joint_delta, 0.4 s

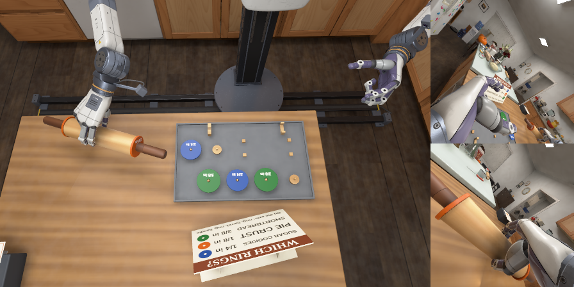R joints 86 82 -92 94 36 -49 55, 597 -596 139, 24 -32 -92, 87 -34 35, 53, tips 15 12 124, 24 81 125, 6 80 125, -10 43 56, -22 41 51. L joints 53 74 -58 124 19 -4 150, 534 151 284, 17 -99 -1, -99 -17 0, 86, tips 15 3 124, 24 -97 126, 7 -97 125, -10 -40 66, -21 -39 59. Torso joints 701. Base. Camera 920 -243 880, -35 1 -94, 3 100 0

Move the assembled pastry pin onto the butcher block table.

R504480409424410570561485t503541488i498480497m499479494r500500500l501499501 L495503505501499502501501t500500500i500500500m500500500r500500500l500500500 B500500500
